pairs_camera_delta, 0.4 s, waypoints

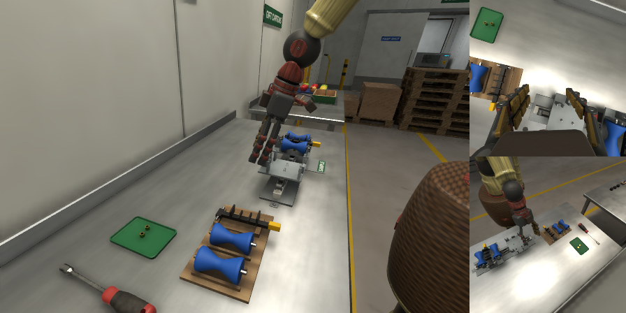R 67 -19 654, -30 81 50, 7 -51 86, 83. Base. Camera 411, 3 -90 -44

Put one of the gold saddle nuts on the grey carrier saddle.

position x=-84 y=+32 z=-42 rotation rx=+6.0 ry=-16.5 rz=-2.7 grip=-54 | base forward=+0 left=+0 turn_left=+0.0
